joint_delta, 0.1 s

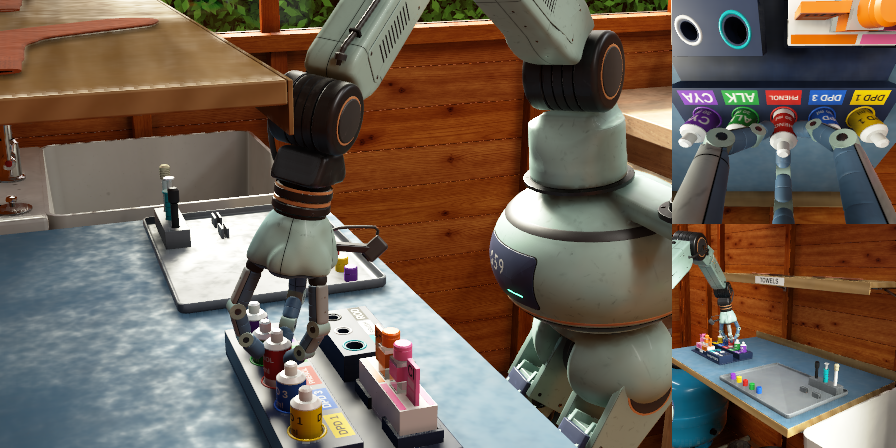R joints -36 43 78 -14 45 -16, 519 350 77, 18 0 -98, 48 87 9, 25, tips 0 -21 146, 17 10 146, -19 10 146. Torso joints 286. Base. Camera 718 1226 512, -27 -91 -32, -96 29 -1

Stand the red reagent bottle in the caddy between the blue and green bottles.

R501507503498489503485t500507498i493495497m507496497 B500500500
